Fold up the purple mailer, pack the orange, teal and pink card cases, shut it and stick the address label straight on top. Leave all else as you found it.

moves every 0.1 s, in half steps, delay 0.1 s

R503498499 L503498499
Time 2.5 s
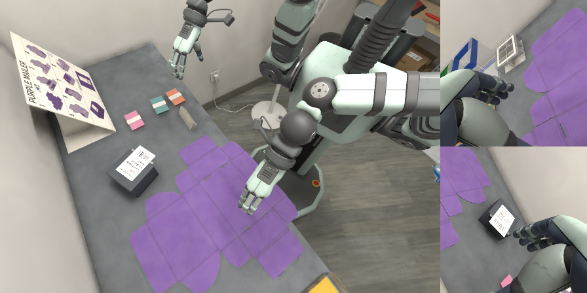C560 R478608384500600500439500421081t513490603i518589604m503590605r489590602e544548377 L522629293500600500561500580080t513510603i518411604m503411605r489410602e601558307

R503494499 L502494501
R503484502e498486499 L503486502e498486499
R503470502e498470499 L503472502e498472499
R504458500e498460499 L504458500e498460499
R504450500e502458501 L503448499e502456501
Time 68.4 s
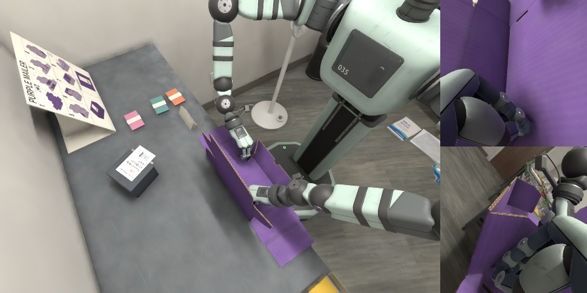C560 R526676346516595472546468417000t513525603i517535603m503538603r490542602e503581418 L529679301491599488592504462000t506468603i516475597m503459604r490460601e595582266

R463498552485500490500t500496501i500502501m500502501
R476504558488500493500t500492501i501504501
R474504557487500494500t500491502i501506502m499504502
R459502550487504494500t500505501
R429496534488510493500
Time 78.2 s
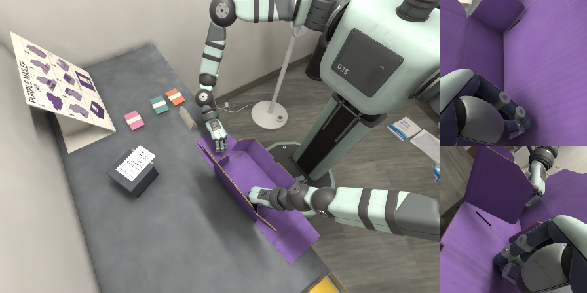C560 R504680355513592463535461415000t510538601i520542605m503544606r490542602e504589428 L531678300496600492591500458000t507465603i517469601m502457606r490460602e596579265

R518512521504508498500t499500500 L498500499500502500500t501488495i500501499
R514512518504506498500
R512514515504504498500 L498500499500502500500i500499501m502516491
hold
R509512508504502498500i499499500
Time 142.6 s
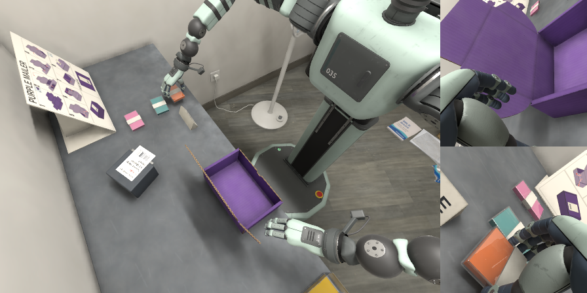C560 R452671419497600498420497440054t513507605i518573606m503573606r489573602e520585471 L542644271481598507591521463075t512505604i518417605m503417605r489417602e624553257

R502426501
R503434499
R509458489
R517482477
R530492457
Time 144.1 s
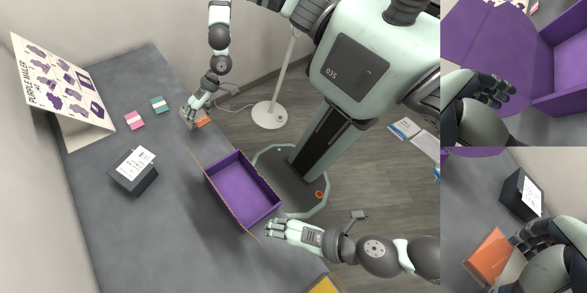C560 R485653367497600499421497439054t513507605i518573606m503573606r489573602e501569443 L542644271481598507591520463075t512505604i518417605m503417605r489417602e624553257

R586498372e494472297
R581498379e519484313
R576496387e536492338
R569498402e543502369
R560500413500498500500
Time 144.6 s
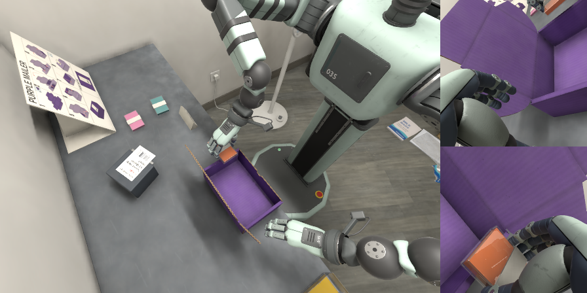C560 R506653334497600498422496438054t513507605i518573606m503573606r489573602e501562392 L543644270481598508591521464075t512505604i518417605m503417605r489417602e624553257

R553508424
R546516432498500499500
R538522444
R531520455
R517512477t498514499
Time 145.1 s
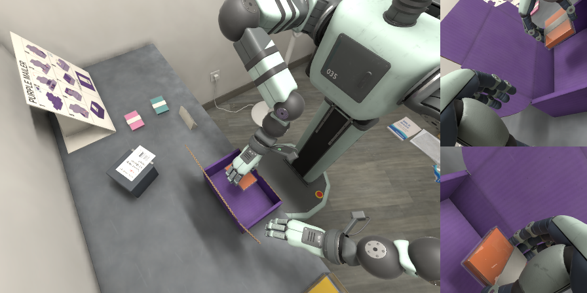C560 R520656313497600498422497438054t513507605i518573606m503573606r489573602e512566369 L543644270481598508591521464075t512505604i518417605m503417605r489417602e624553257

hold
R500498504
hold
hold
hold
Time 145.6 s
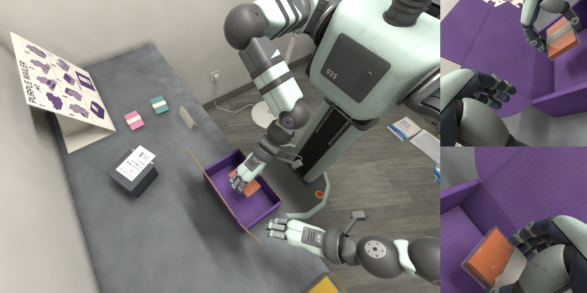C560 R522658310497600498422496438054t511507605i518573606m503573606r489573602e514567366 L543644271481598508591521463075t512505604i518417605m503417605r489417602e624553257

R501498503
R500498504t501514499
hold
R500498504
hold
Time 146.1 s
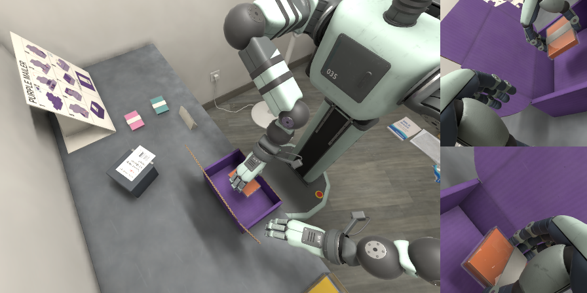C560 R521658310497600498422496438054t512507605i518573606m503573606r489573602e514567367 L543644270481598508591521464075t512505604i518417605m503417605r489417602e624553257

hold
R499524502
R497552501e496546491
R496570500
R496572500500500500500
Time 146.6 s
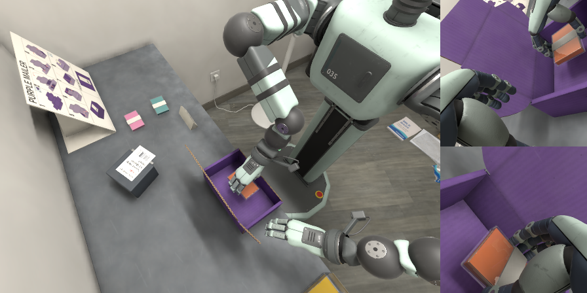C560 R521665310497600498422496438054t512507605i518573606m503573606r489573602e514572366 L543644270481598508591521464075t512505604i518417605m503417605r489417602e624553257

R499558502
R501542503
R501526503500500500500
R501516503
R501510503
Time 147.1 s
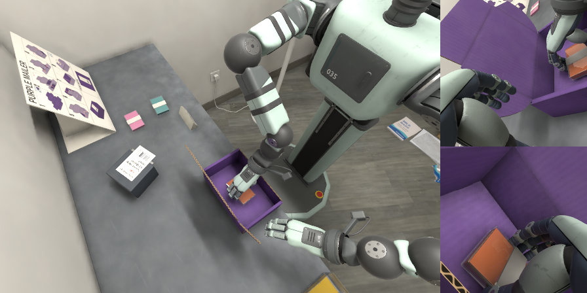C560 R520678309497600498422497438054t512507605i518573606m503573606r489573602e515582364 L543644270481598508591521463075t512505604i518417605m503417605r489417602e624553257

R501508503
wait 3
R501502503t501511499i499494500m500496499
Rt500504500i500498500m500499500r500499500
Rt500499500i500501500m500501500r500501500
hold
Ri500501500m500501500r500502500
Rt500499500i500501500m500501500
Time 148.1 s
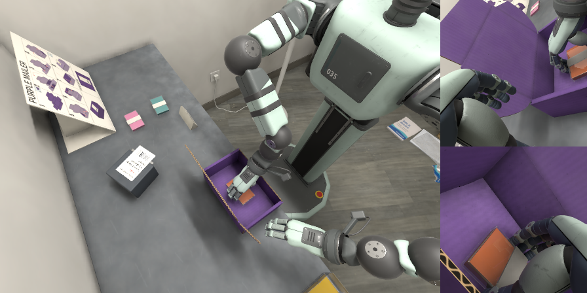C560 R520679309497600498422497438057t512505605i518574605m503574605r489575602e515583363 L543644270481598508591521463075t512505604i518417605m503417605r489417602e624553257

Rt500497500i500503500m500503500r500504500
Rt500492500i500507500m500507500r500507500
Rt500490500m500507500
Rt501490499
Rr500502500
R502498501i500501500
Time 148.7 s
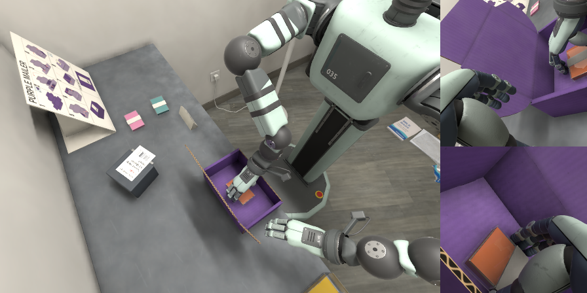C560 R520680309497600498422497438074t512495604i518581606m503581605r489581602e515583363 L543644270481598508591521463075t512505604i518417605m503417605r489417602e624553257

R502496501t501500500
R501488503t500503501
R501480503
R501468503
R501456503
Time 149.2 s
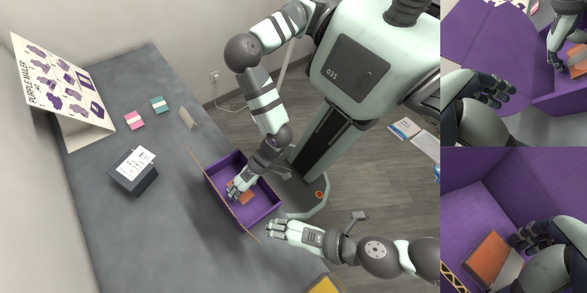C560 R520677309497600498422497437074t513496605i518582606m503582605r489582603e515582363 L543644270481598508591521463075t512505604i518417605m503417605r489417602e624553257

R502440504
R505424503e494456513
R506418506e494452517
R505424508e500448514
R500448507e499464513
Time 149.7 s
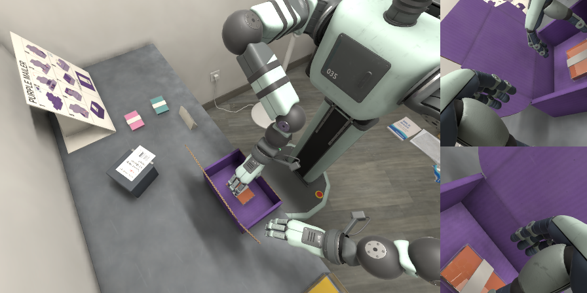C560 R521657310497600498422497438073t513496605i518582606m503582605r489582603e514567367 L543644270481598508591521463075t512505604i518417605m503417605r489417602e624553257

R495474511
R482490524500502500500
R464494541
R448496559500504500500
R437496576500506500500
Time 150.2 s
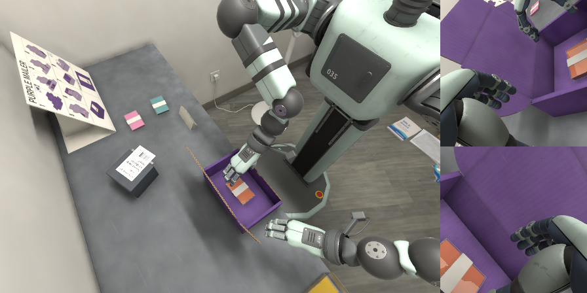C560 R516653316497600498421497439073t513496605i518582606m503582605r489582603e510564372 L543644270481598508591521464075t512505604i518417605m503417605r489417602e624553257

R426496588500506500500
R415496597499506502500e450502620
R408498608500506500500e456508640
R405498613500506500500e471510654
R402496613500508500500e488514658
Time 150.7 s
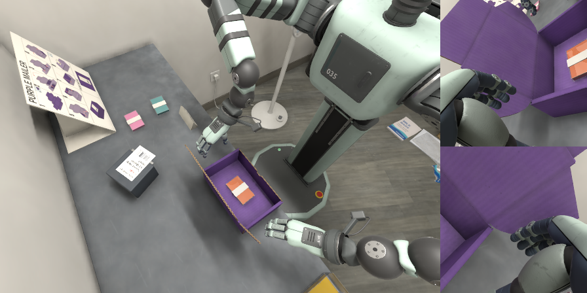C560 R491653344497600498417497444073t513496605i518582606m503582605r489582603e497563410 L543644271481598508591521463075t512505604i518417605m503417605r489417602e624554257

R403496616500508500500
R401496615500506500500
R401498615500506500500
R402498613501506503500
R407498609501506503500
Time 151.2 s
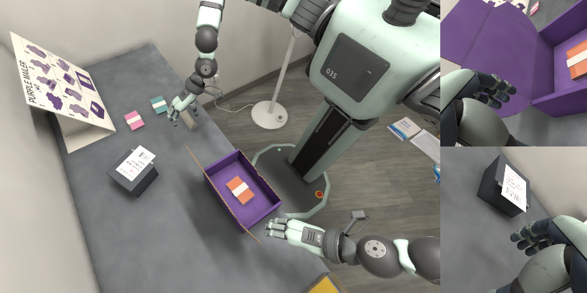C560 R467652371497600498414497449073t513496605i518582606m503582605r489582603e501568441 L543644271481598508591521463075t512505604i518417605m503417605r489417602e624554257

R415498600e530528564
R423498591500504500500e523526546
R434502579
R444508566
R451528559
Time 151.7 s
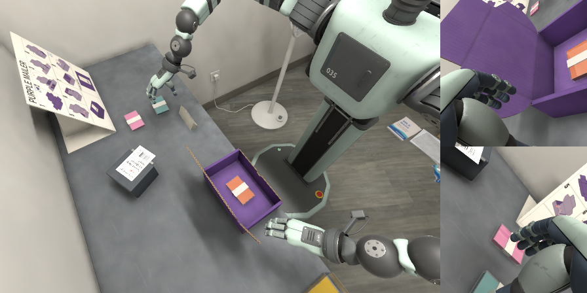C560 R446653396497600498413497452073t513496605i518582606m503582605r489582603e509574458 L543644271481598507591521463075t512505604i518417605m503417605r489417602e624553257

R454546554
R462552545
R471546534
R485526519
hold
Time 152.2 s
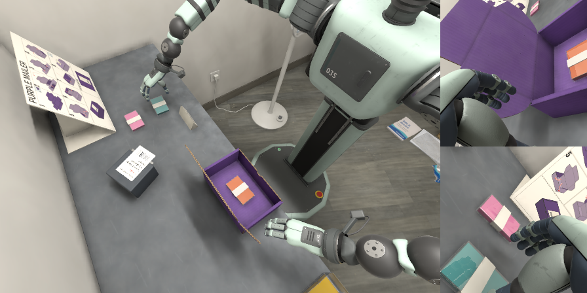C560 R435665408497600499413497451073t513496605i518582606m503582605r489582603e507578456 L542644271481598507591520463075t512505604i518417605m503417605r489417602e624553257

hold
hold
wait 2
R503500499
R504500498
hold
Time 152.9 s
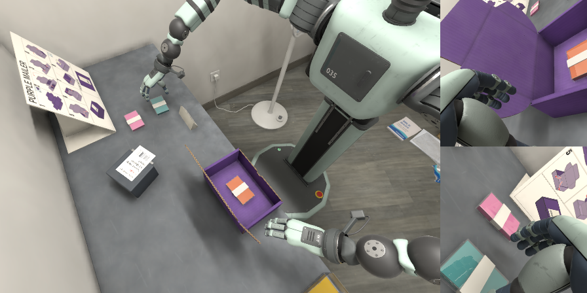C560 R435665408497600498413496452073t513496605i518582606m503582605r489582603e507579456 L542644271481598507591521463075t512505604i518417605m503417605r489417602e624553257

hold
hold
R502512501
R500528500
R500538500500502500500
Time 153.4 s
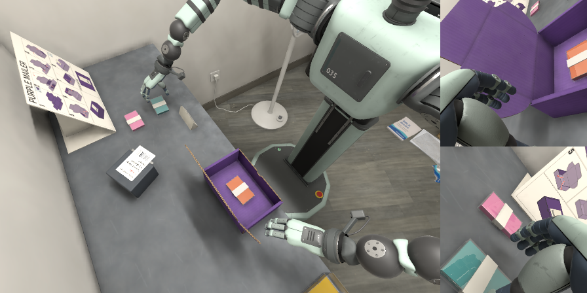C560 R435667408497600499413497452073t513496605i518582606m503582605r489582603e506579455 L543644271481598507591521463075t512505604i518417605m503417605r489417602e624553257

R500538500
R503534499
R503528499
R502524501
R502520501
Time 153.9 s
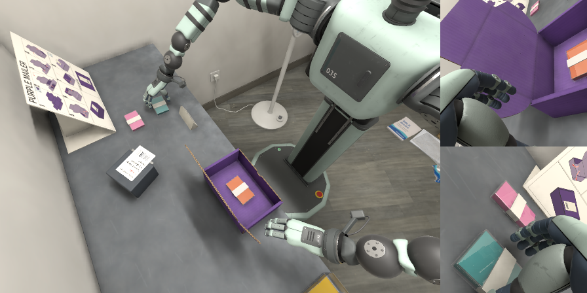C560 R435677408497600499412497452073t513496605i518582606m503582605r489582603e503583450 L543644271481598507591521463075t512505604i518417605m503417605r489417602e624553257

R503516499
R502510501
R502504501
hold
hold
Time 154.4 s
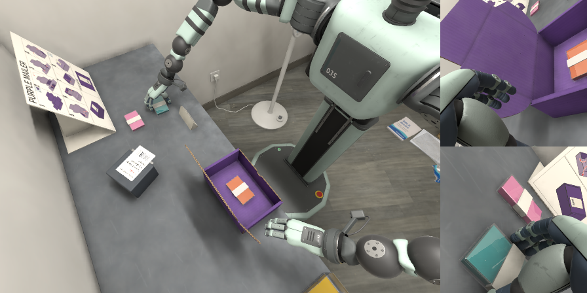C560 R435680408497600499412497452073t513496605i518582606m503582605r489582603e502585449 L543644271481598507591521463075t512505604i518417605m503417605r489417602e624553257

hold
R502498501t500502500i500497500m500497500r500498500
Rt500505500i500494500m500493500r500494500
Rt500509500i500491500m500490500r500491500
Rt500510500i500490500m500489500r500489500
Rt500509500i500495500m500495500r500495500
Rt499500500i500496500m501500500r500496500
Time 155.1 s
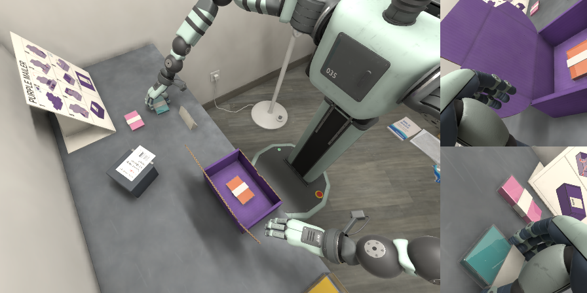C560 R435680408497600499412497452055t513504605i518572606m503572606r489572603e502585449 L542644271481598507591521463075t512505604i518417605m503417605r489417602e624553257

Rt499503500i500499500m500499500r500500499
Rt500509500i500496500m500497499
Rt501515499i500494499m500495499r500499500
Rm500496499
Rt500515499i500492499m500495499r500498500
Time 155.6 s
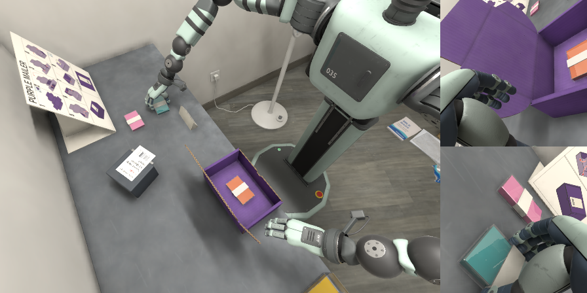C560 R435680408497600499412497452054t513505605i518572605m503572605r489572602e502585449 L542644271481598507591521463075t512505604i518417605m503417605r489417602e624553257

Ri500492500m500494499
hold
Rr500498500
hold
R503490499
R503474499
R502460501e508490517
R502450501e512486519
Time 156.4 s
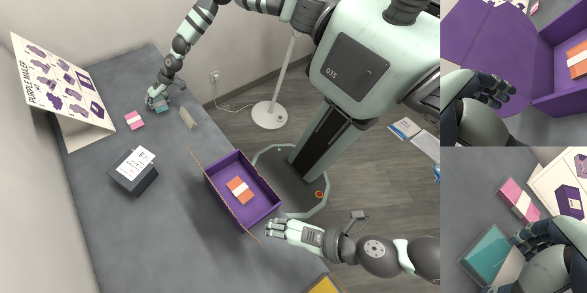C560 R435677408497600499412496452054t513506605i518571605m503572605r489572602e504583451 L542644271481598507591521463075t512505604i518417605m503417605r489417602e624553257

R503438502
R503428499
R503424499
R503428499
R508446495
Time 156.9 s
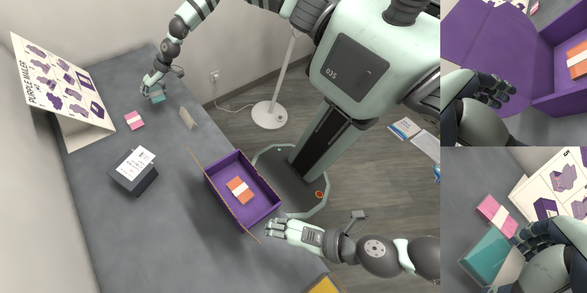C560 R435660408497600498412496452054t513506605i518571605m503572605r489572602e508577458 L543644271481598508591521463075t512505604i518417605m503417605r489417602e624554257

R516470486
R528486470500498500500
R542492453500496500500
R558494435500496500500
R572494420500494500500
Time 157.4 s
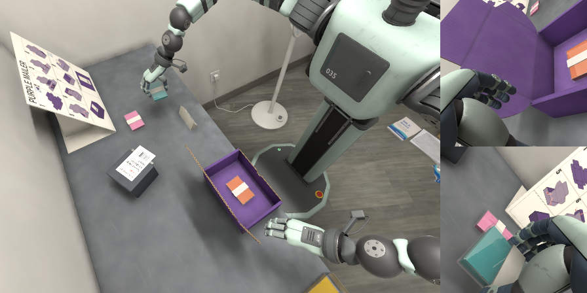C560 R442654400497600498413497451054t513506605i518571605m503572605r489572602e509574458 L542644271481598507591520463075t512505604i518417605m503417605r489417602e624554257

R583494406500492500500
R593496398500492500500t498514499r501498500e472484451
R600496391500492500500e467480436
R602496387500492500500e461474412
R604496384500492500500e460472387
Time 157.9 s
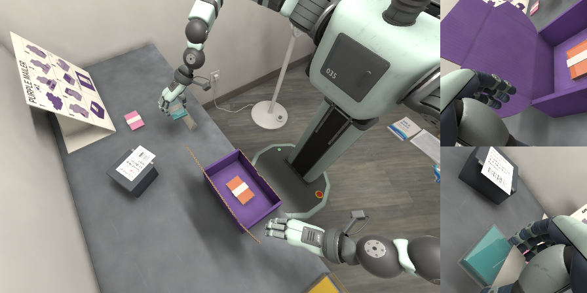C560 R463653376497600498416496446054t512505605i518571605m503571605r490572602e504571449 L543644271481598507591521463075t512505604i518417605m503417605r489417602e624553257

R603498385499494497500
R603498385498494499500
R603496385498494499500
R601496389500494500500t501514500r500498500e509488340
R597498396500494500500e525498348
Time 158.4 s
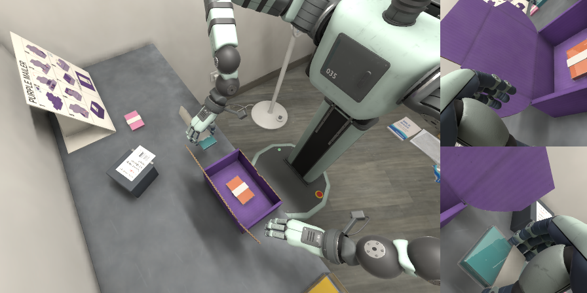C560 R492652342497600498420497440054t512505605i518571605m503571605r490572602e498562405 L543644271481598507591521463075t512505604i518417605m503417605r489417602e624553257

R589498405e535502366
R577498419
R567504429
R561514434
R552520443
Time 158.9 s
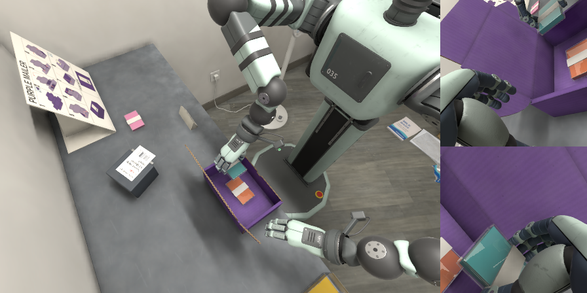C560 R512653320497600498421496438054t513505605i518571605m503571605r490572602e506563379 L543644270481598508591521464075t512505604i518417605m503417605r489417602e624553257

R542522456
R530516472
R514506490
hold
R500498504
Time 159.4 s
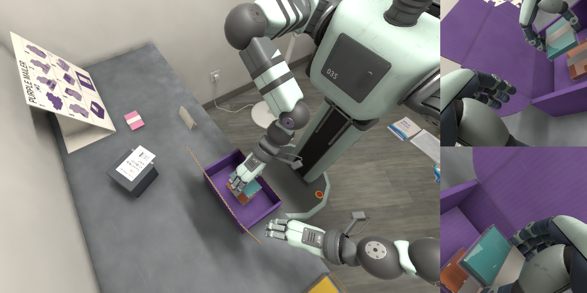C560 R521657309497600498421496438054t513505605i518571605m503571605r490572602e515567366 L543644270481598508591521464075t512505604i518417605m503417605r489417602e624553257

hold
R499516502
R497546501500498500500e493540496
R497564501
R496566502
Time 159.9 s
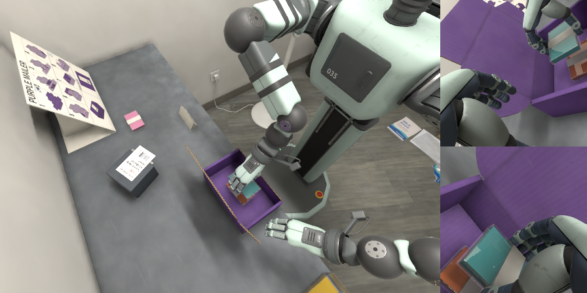C560 R521662309497600498422496438054t513505605i518571605m503571605r490572602e514571366 L543644270481598508591521463075t512505604i518417605m503417605r489417602e624553257

R496554502
R501536503
R501520503
R501512503
R501506503t501515499m501495500r499498500
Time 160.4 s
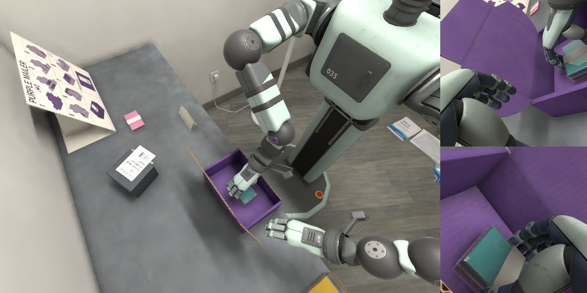C560 R520675309497600498422496437054t513505605i518571605m503571605r490572602e514580364 L543644270481598508591521463075t512505604i518417605m503417605r489417602e624553257

hold
hold
R501500503501500498500t500507500i500496500m500497500r500499500
Rt499500500i500499500m499500500r501500500
R501498503t500499500i500501500r501501500
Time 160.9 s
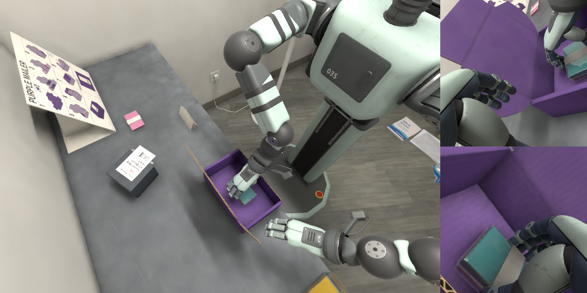C560 R520676309498600498422497437054t513505605i518571605m504571605r489572602e514580364 L543644270481598508591521464075t512505604i518417605m503417605r489417602e624553257

R502496504m500501500
R501488503t500499500i500501500m500501500r500502500
R501480503i500502500m500502500r500502500
R501468503t500495500i500505500m500505500r500506500
R502458501t500493500i500509500m500509500r500509500
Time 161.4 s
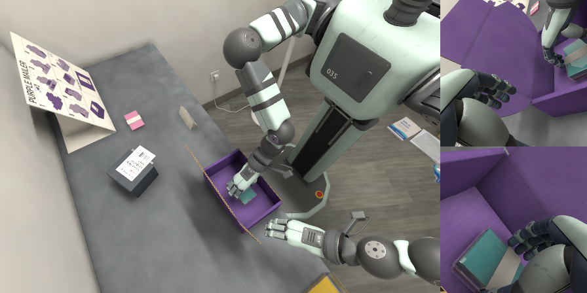C560 R520672309498600498422497438060t513502605i518574605m503574605r490575602e514577364 L543644270481598508591521463075t512505604i518417605m503417605r489417602e624553257

R502446504t500494500
R504436505t500498500e497460512
R506432506e495462516
R505438508e499462513
R501458510
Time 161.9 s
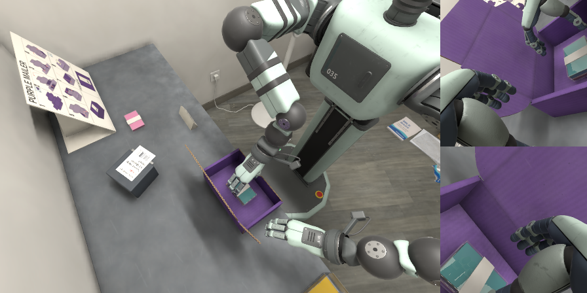C560 R521657310498600498422497438072t513497605i518582605m503582605r490582602e513569367 L543644270481598508591521463075t512505604i518417605m503417605r489417602e624553257

R494478517
R476490537500502500500
R460494560
R446496582498502499500
R438496598500504500500e446496601
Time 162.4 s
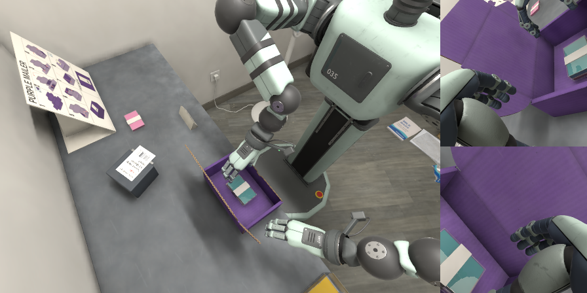C560 R515653319498600498421497438072t513497605i518582605m503582605r490582602e509563375 L543644270481598508591521464075t512505604i518417605m503417605r489417602e624553257

R433496606499504502500
R430498607
R432498604500502500500
R431498601
R425498604500502500500e498526660
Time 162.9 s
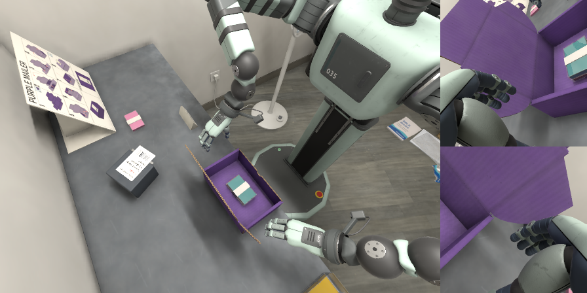C560 R497652346498600498420497440072t513497605i518582605m503582605r490582602e497562407 L543644271481598508591521463075t512505604i518417605m503417605r489417602e624553257

R414498609e517536667
R408500612502502501500e535538657
R403500612e546540636
R401498603
R402500594
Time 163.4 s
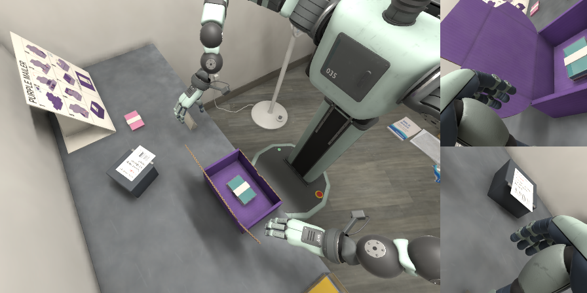C560 R473653375498600498419497442072t513497605i518582605m503582605r490582602e503571449 L543644271481598508591521463075t512505604i518417605m503417605r489417602e624553257

R409500577499502502500
R416498558
R416498528500502500500
R410498500
R392500472502504501500
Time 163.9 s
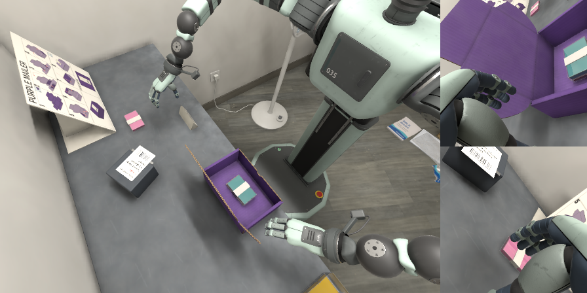C560 R445653390498600498418497443072t513497605i518582605m503582605r490582602e506573454 L543644271481598507591521463075t512505604i518417605m503417605r489417602e624553257

R380500455e442504385
R391500459500504500500
R412504478
R434520503
R452542524
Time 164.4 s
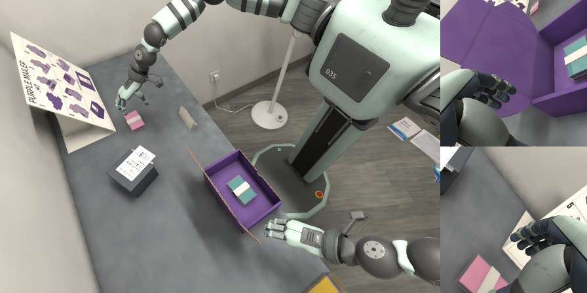C560 R419655382498600498417498444072t513497605i518582605m503582605r490582602e496577430 L542644270481598508591521463075t512505604i518417605m503417605r489417602e624553257

R464556531
R471554527
R485532516
hold
hold
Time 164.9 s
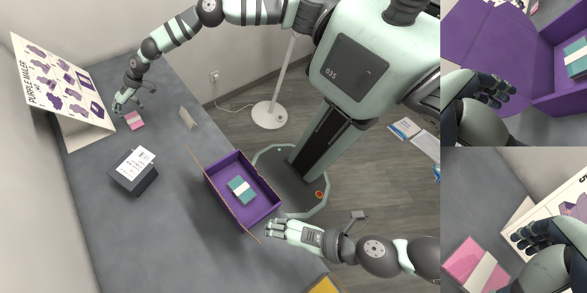C560 R412665388498600498417497444072t513497605i518582605m503582605r490582602e495588423 L542644271481598507591521463075t512505604i518417605m503417605r489417602e625553257

R504496500
R502500501
R499514497
R499526494
R502534494500498500500
